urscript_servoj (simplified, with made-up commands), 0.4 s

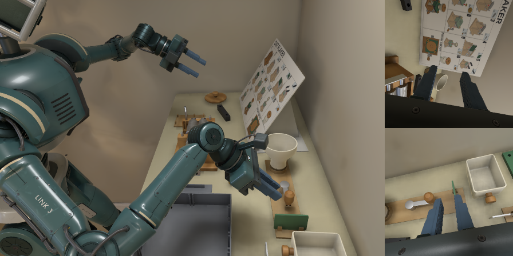R joints 48 39 -42 102 -154 82 50, 609 -256 125, 70 -12 -70, -18 -98 -1, 20. L joints 63 64 -48 133 -131 75 142, 493 216 259, 81 -17 -56, 55 -11 83, 40. Torso joints 411. Base. Camera 420 -754 618, 3 85 -52, 99 -8 -8
right: servoj([0.8417, 0.6790, -0.7398, 1.7722, -2.6908, 1.4294, 0.8652])
right: rq_move(208)
left: servoj([1.0956, 1.1100, -0.8404, 2.3243, -2.2862, 1.3013, 2.4726])
left: rq_move(162)
set_torso([0.411])
set_base([0.000, 0.000, 0.0000])

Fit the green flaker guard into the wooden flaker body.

right: servoj([0.8215, 0.6973, -0.7345, 1.7563, -2.7113, 1.4069, 0.8815])
left: servoj([1.0960, 1.1094, -0.8407, 2.3243, -2.2866, 1.3023, 2.4729])
set_base([0.000, 0.000, -0.0001])
